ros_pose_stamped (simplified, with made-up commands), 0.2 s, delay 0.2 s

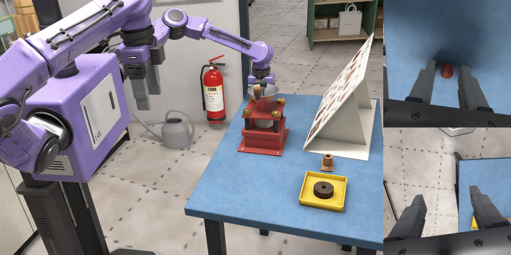R 340 -152 368, 0 0 -100, 0 100 0, 66. L 536 498 19, 0 0 -100, 99 -13 0, 36. Base. Camera 634 -855 710, -24 83 -50, 97 22 -11
right_pose: {position: {x: 0.3402, y: -0.1520, z: 0.3678}, orientation: {x: 0.001, y: 1.000, z: -0.001, w: 0.001}}
right_gripper: {position: 0.0658}
left_pose: {position: {x: 0.5364, y: 0.4985, z: 0.0186}, orientation: {x: 0.752, y: 0.659, z: 0.001, w: 0.001}}
left_gripper: {position: 0.0357}
base: {forward: 0.0000, left: 0.0000, turn_left: 0.000}

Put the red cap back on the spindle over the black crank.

right_pose: {position: {x: 0.3399, y: -0.1520, z: 0.3679}, orientation: {x: 0.001, y: 1.000, z: -0.001, w: 0.002}}
left_pose: {position: {x: 0.5363, y: 0.4983, z: 0.0147}, orientation: {x: 0.752, y: 0.659, z: 0.001, w: 0.001}}
